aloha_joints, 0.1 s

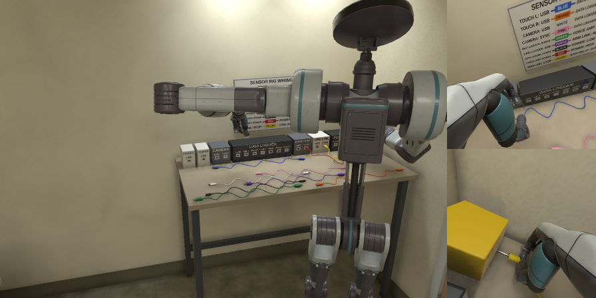R joints 60 11 -45 63 1 -94 97, 876 -150 33, 12 5 -99, 41 -91 1, 0, tips 23 46 134, 28 64 136, 9 56 80. L joints 90 109 -95 136 46 -55 87, 430 516 218, 16 -20 -97, -78 -63 0, 11, tips 24 -36 134, 26 -81 135, 8 -54 93. Torso joints 556. Base. Camera -1293 136 817, 90 26 -36, 27 -96 -2
[1.567, 1.898, -1.660, 2.381, 0.797, -0.959, 1.527, 0.09, 0.024, -0.036, 0.134, 0.026, -0.081, 0.135, 0.008, -0.054, 0.093, 1.049, 0.195, -0.786, 1.095, 0.025, -1.643, 1.691, 0.00, 0.023, 0.046, 0.134, 0.028, 0.064, 0.136, 0.009, 0.056, 0.080, 0.556, 0.000, 0.000, 0.000]

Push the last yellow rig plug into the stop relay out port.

[1.567, 1.898, -1.660, 2.381, 0.797, -0.959, 1.527, 0.09, 0.024, -0.035, 0.134, 0.026, -0.081, 0.135, 0.008, -0.054, 0.093, 1.053, 0.189, -0.786, 1.084, 0.023, -1.638, 1.690, 0.00, 0.025, 0.052, 0.131, 0.028, 0.059, 0.133, 0.009, 0.056, 0.079, 0.556, 0.000, 0.000, 0.000]
